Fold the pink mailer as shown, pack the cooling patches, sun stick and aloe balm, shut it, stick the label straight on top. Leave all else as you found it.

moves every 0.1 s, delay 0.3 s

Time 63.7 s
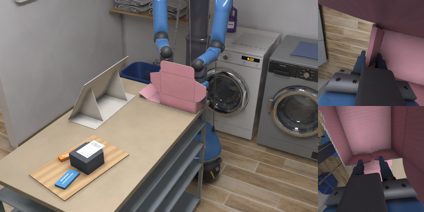C532 R510775750501600500450501413044e502726828 L560785720509598482414517548030e590730801

L501508498502501503490
L501508499501500502490
L500508499501500500491
L500507499500500499493
L500507499500500498493
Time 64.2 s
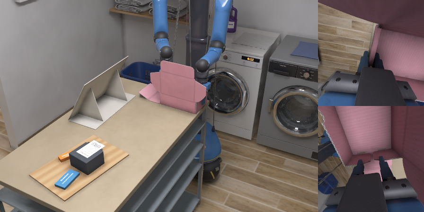C532 R509775750501600500450501413044e502726828 L561785720500599487413506550015e591730800

L500507499499500498493
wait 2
L500507499499500497508
L500508499499499498500
L499510498494499501500
L499513496489499504500
L498513496487500506508
L499513497487500506500
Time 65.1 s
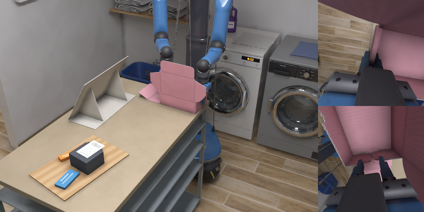C532 R509775750501600500450500413045e502726828 L560786720498599488413505550013e591730800

L498511497487499506500
L498511497488499506500
L499512499492499503508
L500513500
L500512500
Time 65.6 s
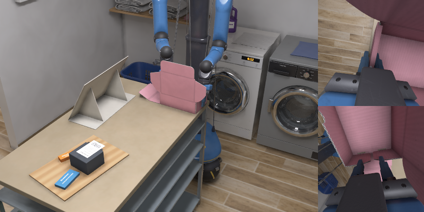C532 R509775750501600501450501413044e502726828 L560789718487593467413506549016e595732812

L500514500499499500500
hold
hold
L500507499
L500502499
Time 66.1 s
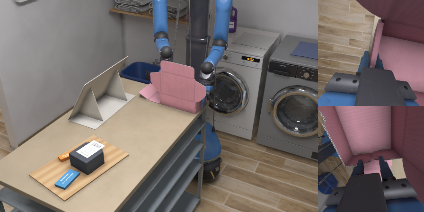C532 R510775750501600500450501413044e502726828 L559790718484591461413505548016e597732814

L500501499
hold
hold
R493499505500502500500
R486489509500507500495
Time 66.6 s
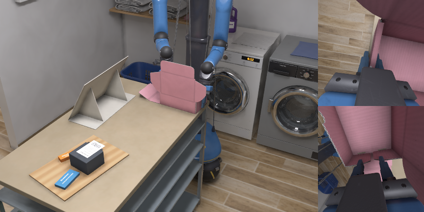C532 R509775750501600501450501413044e502727828 L559790718484591462412505548016e597732815

R476488512497521500500
R469492516495535500489
R466498519494541501500
R466502519494542501488
R466505519495542500500
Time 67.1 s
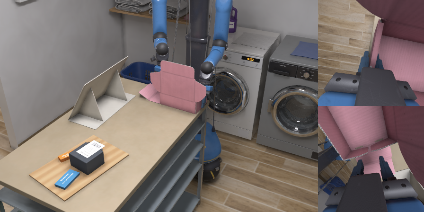C532 R502771755501600497432499427046e500728833 L559790718484591461412505548016e597732815

R464507519496542500497
R463510521499542498500
R463513521501542496500
R465522520502537496500
R470529517503530496500
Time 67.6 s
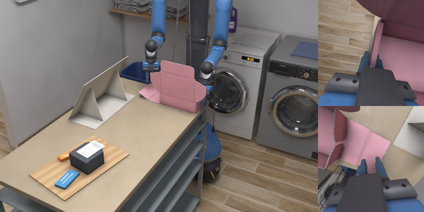C532 R482773766495599490400495500027e497731848 L559790718484591461412505548016e597732815

R482531511503517497500
R493527504502505499497
R498516501
R500505500501500500500 L500502499
hold
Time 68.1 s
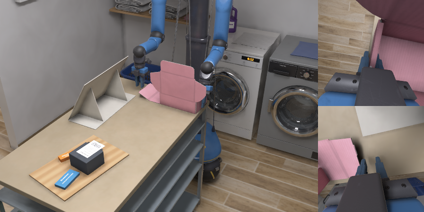C532 R467787774499600496414501550027e496732851 L559790718484591461412505548016e597732815

hold
hold
hold
R506501496500499500500
R512500492499499500504
R512489492496499497500
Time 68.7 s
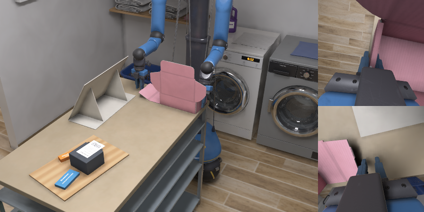C532 R467789774499600497414500551024e495732851 L559790718484591461412505548016e597732815

R510478493493499493512
R510477494491499490500
R511482494492499490513
R512482493492499490500
R515480491491499491512
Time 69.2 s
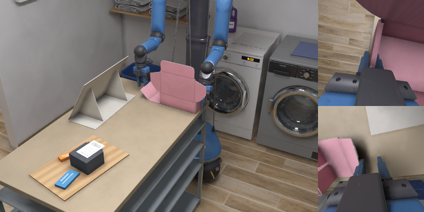C532 R472783771505599490413510549035e496732851 L559790718484591461412505548016e597732815

R518479489492499493500
R520481487495499495504
R522482486497499496500
R525484485
R530485482499500499500
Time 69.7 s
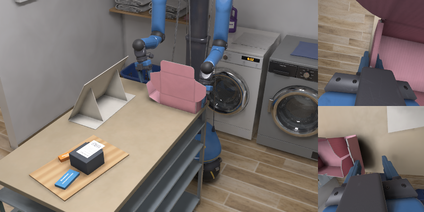C532 R481772766521595475416530544064e496732854 L559790718484591461413505548016e597732815

R535488479
R536495478
R535503479
R531512482
R525519486
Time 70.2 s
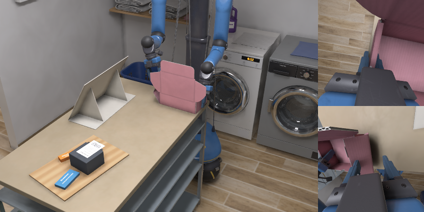C532 R497764756524593473416534543064e496732849 L559790718484591461413505548016e597732815

R516518491501500499500
R510514495
R510512495501499499500
R511512494501499500497
R507512496503500504500
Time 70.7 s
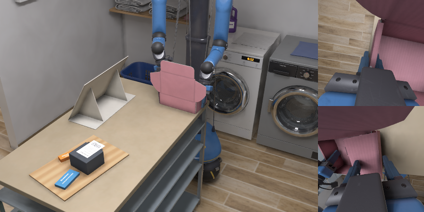C532 R511771749524593474417534544064e498731843 L559790718484591461413505548016e597732815

R502513498505501509489
R500515500507502512500
R500518501508501514490
R497520502509501515500
R496522502509502515494
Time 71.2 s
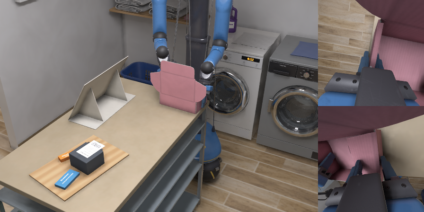C532 R514777747515597479415524546054e500730839 L559790718484591461412505548016e597732815

R493518505510502515500
R492513505509501514490
R491508504507501512490
R493506503505501510490
R493505503504501507490
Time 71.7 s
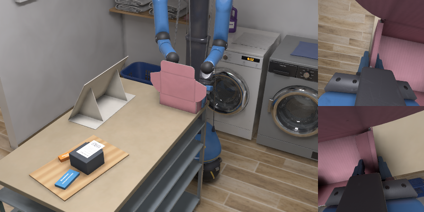C532 R511786749486599497414489550035e504727830 L560790718484591461412505548016e597732815

R493506503503501505490
R495507502501500501490
R495507502499500499490
R496507502498499497490
R498507501498499496490
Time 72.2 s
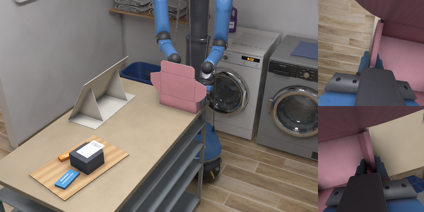C532 R510785750481598499415483551028e505726828 L560790718484591461412505548016e597732815

R498507501499500498490
R499506500500500500492
R499506500501500501493
R499506500501500502493
R499506500502500502493
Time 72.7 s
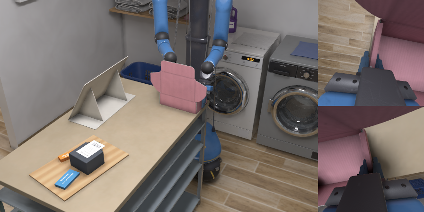C532 R509786750490599493414495550014e503728833 L560790718484591461412505548016e597732815

R498506500502500502493
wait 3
R499506500502501502508
R498506500501501502500
R498508499496500505500
R497511498491501508500
R497513498489501510500
R497515498489501511500
